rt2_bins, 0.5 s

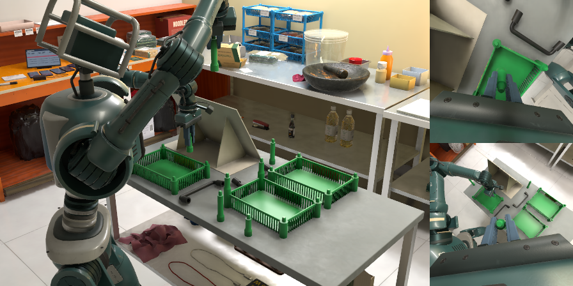R 386 142 1423, 3 56 -82, 100 -2 2, 18. L 330 415 1002, 1 0 -100, -63 -78 -1, 18. Base. Camera 176 -1272 1726, 13 91 -40, 99 -15 -1

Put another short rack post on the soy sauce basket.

0 128 128 128 128 128 128 254 128 128 128 128 128 128 255 168 82 81
